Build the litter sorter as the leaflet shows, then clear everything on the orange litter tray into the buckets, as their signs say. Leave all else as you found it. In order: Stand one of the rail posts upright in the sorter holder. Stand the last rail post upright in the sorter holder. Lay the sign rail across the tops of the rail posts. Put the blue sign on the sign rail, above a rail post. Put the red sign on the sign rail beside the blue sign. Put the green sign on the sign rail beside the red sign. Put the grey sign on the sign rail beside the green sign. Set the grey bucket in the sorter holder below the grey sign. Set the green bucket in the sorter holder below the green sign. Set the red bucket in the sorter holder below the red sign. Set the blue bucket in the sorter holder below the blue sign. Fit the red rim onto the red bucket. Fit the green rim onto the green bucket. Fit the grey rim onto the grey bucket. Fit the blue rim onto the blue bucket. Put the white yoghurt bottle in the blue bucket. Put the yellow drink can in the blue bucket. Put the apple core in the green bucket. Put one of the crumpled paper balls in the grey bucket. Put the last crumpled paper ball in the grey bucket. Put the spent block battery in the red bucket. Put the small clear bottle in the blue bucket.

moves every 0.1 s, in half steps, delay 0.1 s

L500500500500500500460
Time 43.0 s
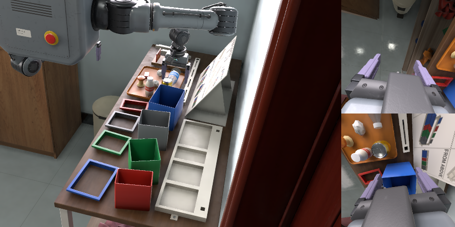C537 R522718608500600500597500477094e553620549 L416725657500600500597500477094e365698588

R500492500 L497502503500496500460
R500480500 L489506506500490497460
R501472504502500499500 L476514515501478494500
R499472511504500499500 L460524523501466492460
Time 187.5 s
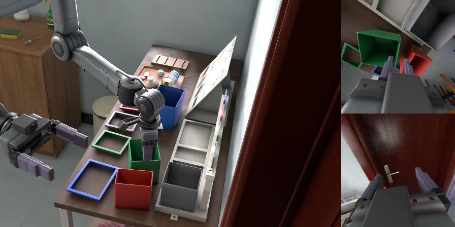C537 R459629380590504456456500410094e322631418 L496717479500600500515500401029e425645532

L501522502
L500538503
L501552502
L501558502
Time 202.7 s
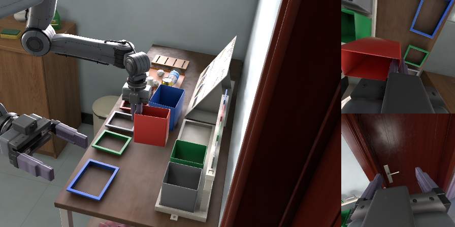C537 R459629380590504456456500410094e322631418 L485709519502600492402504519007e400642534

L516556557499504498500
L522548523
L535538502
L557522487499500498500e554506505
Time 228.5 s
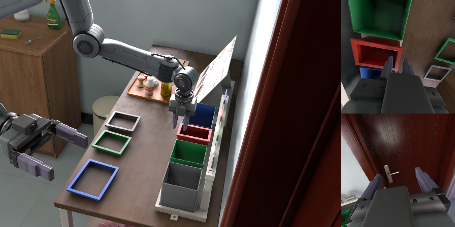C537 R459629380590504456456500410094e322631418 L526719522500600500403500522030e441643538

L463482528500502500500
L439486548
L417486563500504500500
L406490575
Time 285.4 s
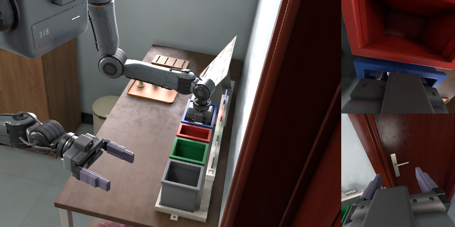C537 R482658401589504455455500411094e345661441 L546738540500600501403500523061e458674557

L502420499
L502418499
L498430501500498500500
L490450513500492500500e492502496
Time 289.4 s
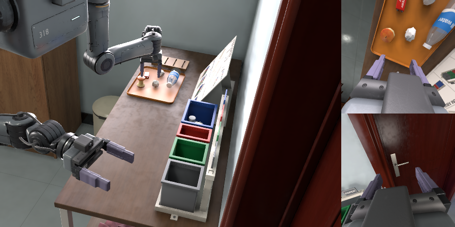C537 R482658401589504455455500411094e345661441 L494730635500600500600500508070e445674564

L475498529500440500500
L475498529500440500500
L475500529500440500500
L476500525500444500500
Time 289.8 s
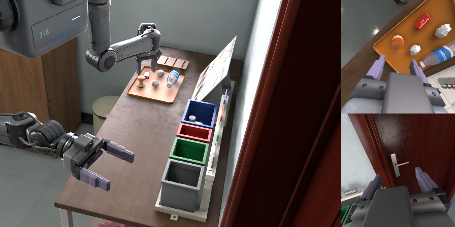C537 R482658401589504455455500411094e345661441 L488730641501600500586499552070e446674569

L479502522501452502500
L486504517500464503500
L491506510500478500500
L494508505500490500500
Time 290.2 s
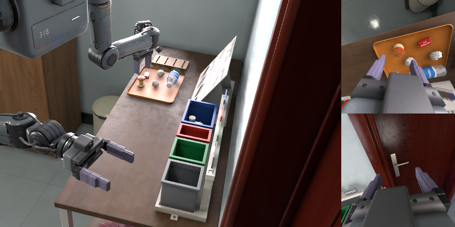C537 R482658401589504455455500411094e345661441 L483730646500600500561500579070e448673573

L497510500
L501508502500500500500
hold
L500502500
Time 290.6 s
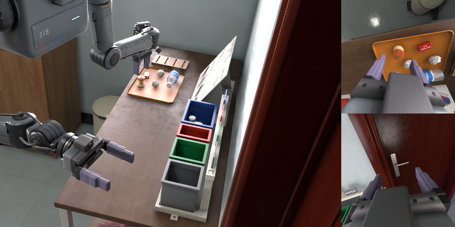C537 R482658401589504455455500411094e345661441 L483732647500600500557500582070e450673572

hold
hold
hold
L500512500
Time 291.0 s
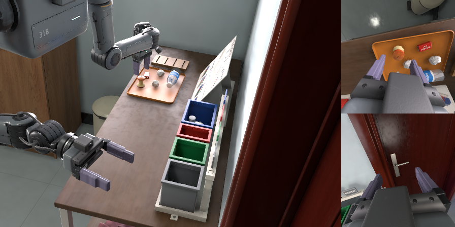C537 R482658401589504455455500411094e345661441 L483733647500600500557500582070e451673572

L498528501
L501544502e558496483
L501552502e566492482
L502546499
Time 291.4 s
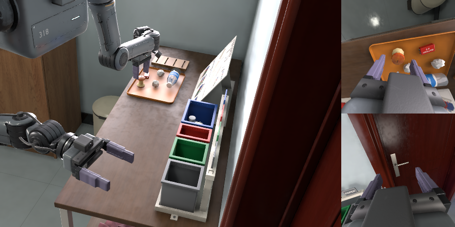C537 R482658401589504455455500411094e345661441 L483740647500600500557500582070e458673570

L499534498
L497518500
hold
hold
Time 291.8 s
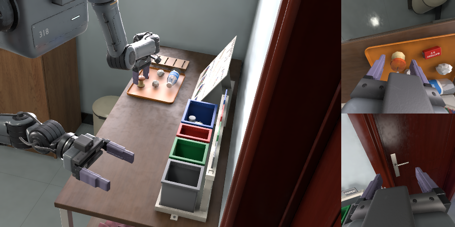C537 R482659401589504455455500411094e345661441 L482746647500600500557500582070e465672567

L500500500500500500460
L500500500500500500460
L501500502500500500460
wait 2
L499500498500500500460
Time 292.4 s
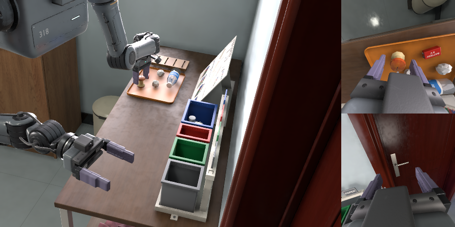C537 R482658401589504455455500411094e345661441 L483746647500600500557500582069e466672568

L499500498500500500460
L500500500500500500490
L500498500500500500490
L500492500500500500490
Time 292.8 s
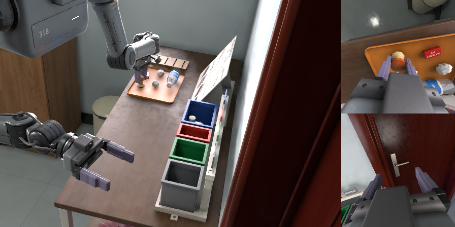C537 R482658401589504455455500411094e345661441 L482746647500600500557500582039e465672567

L500486500500500500490
L500474503
L498466501
L498470501
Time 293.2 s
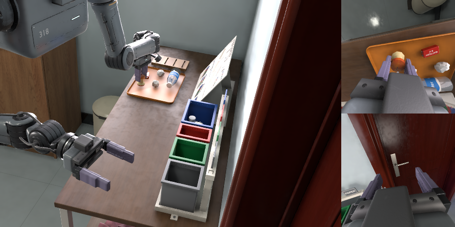C537 R482658401589504455455500411094e345661441 L483743647500600500557500582039e463672568

L499482498
L502492499
hold
hold
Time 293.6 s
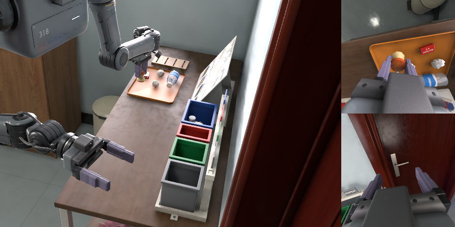C537 R482658401589504455455500411094e345661441 L482738647500600500557500582039e458673570

hold
L503494487500506500500
L508486472500514500500
L515480449500526500500
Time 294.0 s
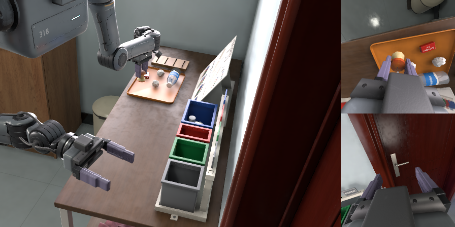C537 R482659401589504455455500411094e345661441 L483737645500600500560500580039e457673569

L525476424500538500500
L532474401500550500500
L536472387500554500500
L537470381499550498500
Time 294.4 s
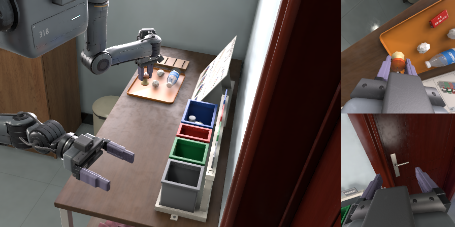C537 R482658401589504455455500411094e345661441 L489731627500600501582500557039e442674563

L538466383497544500500
L538464386498534501500
L539462387499522498500
L539458384499514498500
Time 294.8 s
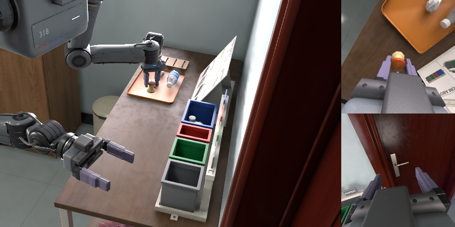C537 R482659401589504455455500411094e345661441 L497724601499600501595500531039e424671566

L539456384
L537456388497500500500e523484587
L539456387497496500500e550490578
L540458386
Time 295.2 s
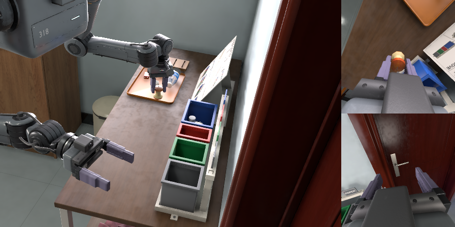C537 R482659401589504455455500411094e345661441 L505715575500600501596500527039e422667583

L540462386499502498500
L542464385499508498500
L542466385500512500500
L545468385500516500500
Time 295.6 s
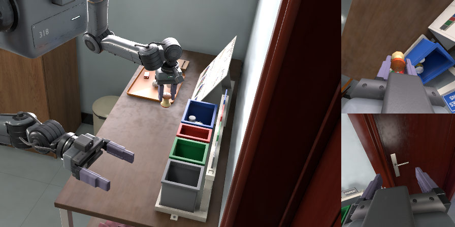C537 R482658401589504455455500411094e345661441 L513707550500600501597500524039e439667592

L546472384499520498500e578522435
L548476382499524498500e546528399
L547480381497530500500e530526379
L547482381499532498500e536516384
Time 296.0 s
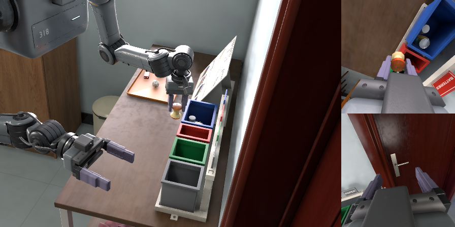C537 R482658401589504455455500411094e345661441 L522701524499600501600500507039e456671579

L546486384499532498500
L544496393499530498500
L538508408499526498500
L524526441500516500500
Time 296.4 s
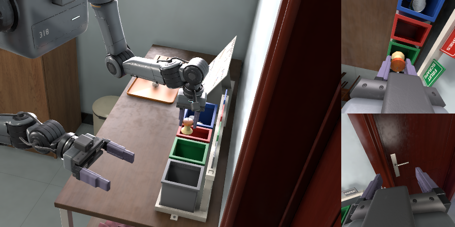C537 R482658401589504455455500411094e345661441 L530699502500600501599500486039e466672557

L513542471500508500500
L506566492
L503586500
L501598502
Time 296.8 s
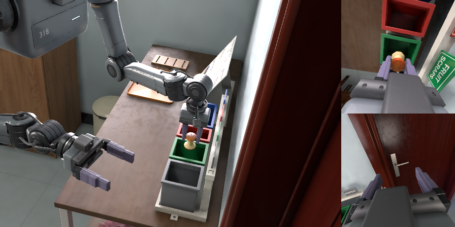C537 R482658401589504455455500411094e345661441 L534711493499600501597501477039e467672550

L500600503
L501596502
L501588502
L500564503
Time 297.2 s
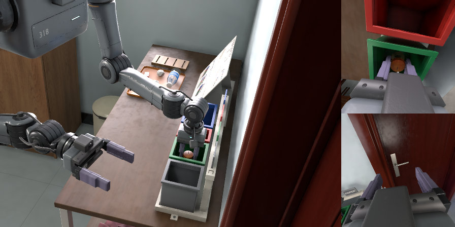C537 R482658401589504455455500411094e345661441 L534733493499600501597501477039e462672546

L500538503
L501518502
hold
hold
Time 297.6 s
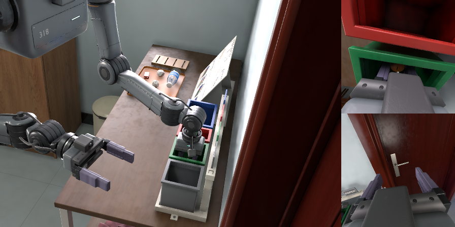C537 R482658401589504455455500411094e345661441 L534740493500600501597500477039e461672544

hold
L498500501500500500512
hold
L500500500
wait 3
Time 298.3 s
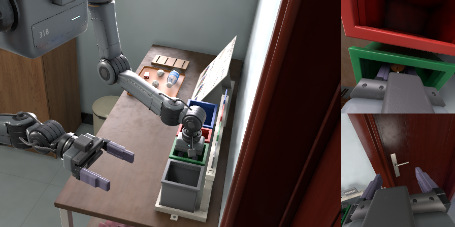C537 R482658401589504455455500411094e345661441 L534740494500600501597500477039e461672544

hold
hold
L500498500
L500486500
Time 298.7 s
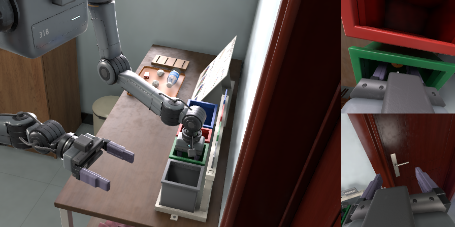C537 R482658401589504455455500411094e345661441 L534740494500600501597500477051e461672544

L500470500
L500442500
L500418500
L500416500
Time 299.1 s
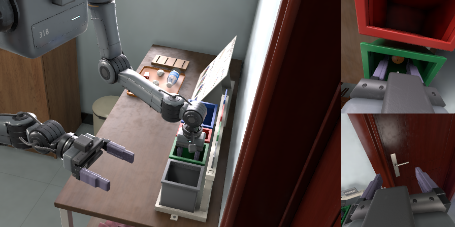C537 R482658401589504455455500411094e345661441 L534733494500600501597500477051e462673546

L500428503500498500500
L497448518500492500500
L492464540500482500500
L482478575501464502500e474506550
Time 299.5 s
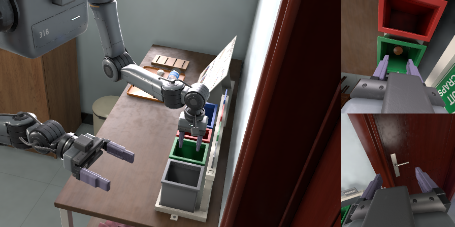C537 R482658401589504455455500411094e345661441 L534717495501600500598499480051e464673551

L476484603501452502500
L473490618500446500500
L474496623500442500500
L474500625500440500500
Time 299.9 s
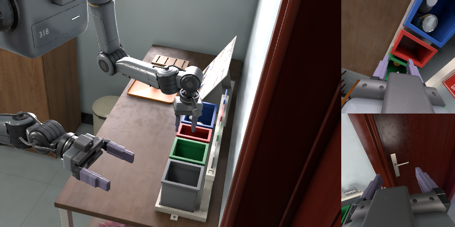C537 R482658401589504455455500411094e345661441 L529713516500600500599500513051e456674564

L476502627500440500518
L478506627501438502500
L481510625501438502500
L484516625503438500500
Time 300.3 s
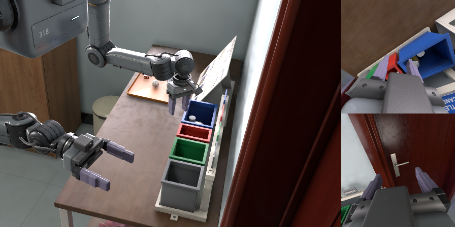C537 R482659401589504455455500411094e345661441 L523713544500600500582500557051e444672576

L485522626503438500500
L488524627500438500500
L489526624500440500500
L484528625503442500500
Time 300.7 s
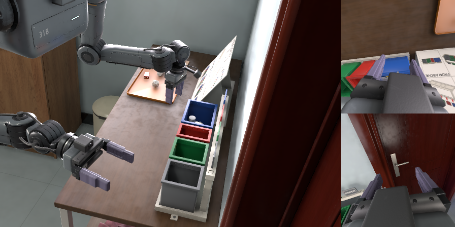C537 R482659401589504455455500411094e345661441 L520717572500600500547500588069e435672575

L480528626503444500500
L476526624500446500500
L474524623500448500500
L472524622501452502500
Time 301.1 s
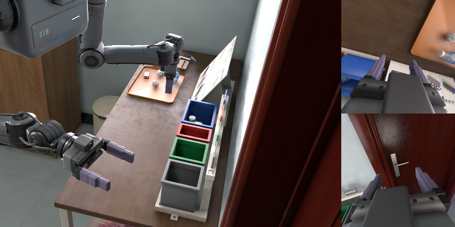C537 R482658401589504455455500411094e345661441 L516723599500600499506501600069e437673570

L466524622501454502500
L463526622503456500500
L465526620503456500500
L467524611501460502500
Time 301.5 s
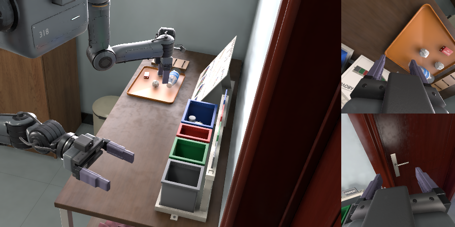C537 R482658401589504455455500411094e345661441 L508728626500600500470500595069e447674570

L472524598501464502500
L479524572500472500500
L487522544500484500500
L493518519501492502500
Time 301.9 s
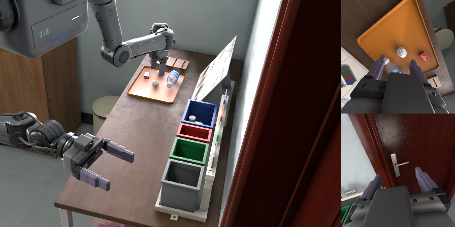C537 R482659401589504455455500411094e345661441 L502732648500600500445500584069e461671576

L498516504
L502510499
L502506499
hold
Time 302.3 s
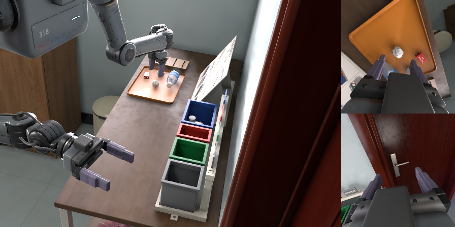C537 R482658401589504455455500411094e345661441 L501735650500600500442500581069e464670576

hold
L500500500
hold
L500502500
L500508500
L503518500
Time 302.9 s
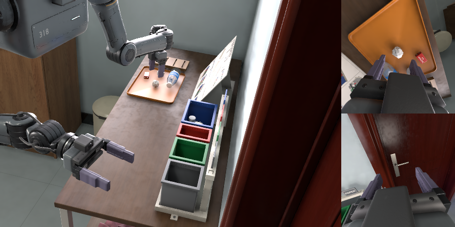C537 R482658401589504455455500411094e345661441 L501736651500600500442500582069e465670576

L503536500
L503550500
L502554499
L502552499
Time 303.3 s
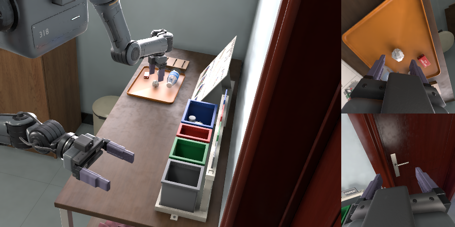C537 R482658401589504455455500411094e345661441 L502743651500600500442500582069e470669575

L500540500
L500524500
L500510500
hold
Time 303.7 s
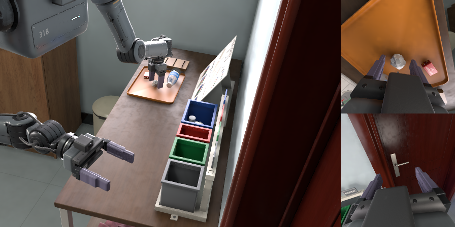C537 R482658401589504455455500411094e345661441 L502752651500600500442500582069e475668575

hold
L500500500500500500460
L500500500500500500460
L500500500500500500460
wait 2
L500500500500500500460
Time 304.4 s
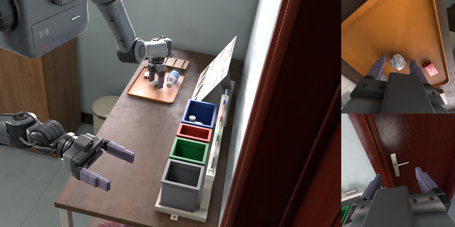C537 R482658401589504455455500411094e345661441 L502753651500600500442500582061e475668574

L500500500500500500460e493504498
L500500500500500500490
L500496500500500500490
L500490500500500500490
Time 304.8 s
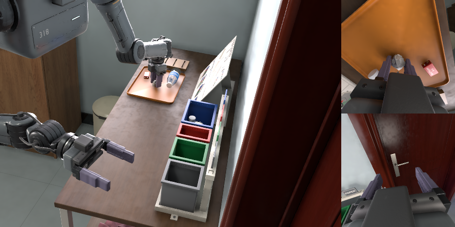C537 R482659401589504455455500411094e345661441 L502753650500600500442500582037e474668574

L500480500500500500490
L500470500500500500490
L500468500500500500490
L500476500500500500490
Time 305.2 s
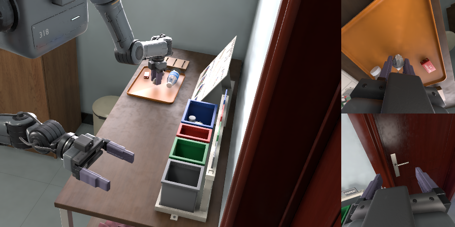C537 R482658401589504455455500411094e345661441 L502748650500600501442499582031e472669574

L500486500
hold
hold
hold
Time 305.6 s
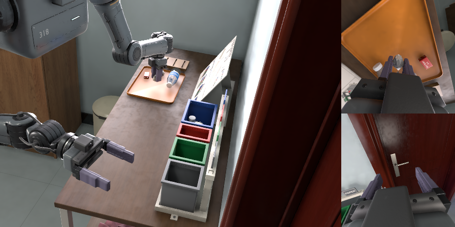C537 R482658401589504455455500411094e345661441 L502745650500600501442499582029e470670574

L500490490500506500500
L498478476500512500500
L493468448500526500500
L492462421500540500500
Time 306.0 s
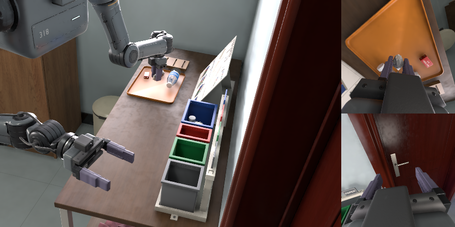C537 R482658401589504455455500411094e345661441 L502741647500600501448499586029e467671572

L491460396498552501500
L491460380497558500500
L495462375497556500500e389500460
L499462373497552500500
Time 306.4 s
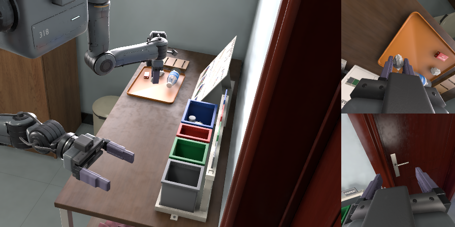C537 R482659401589504455455500411094e345661441 L500732623500600501485499599029e446675563

L505464374497548500500
L511466376498544501500
L517468374500540500500
L520468374499536498500
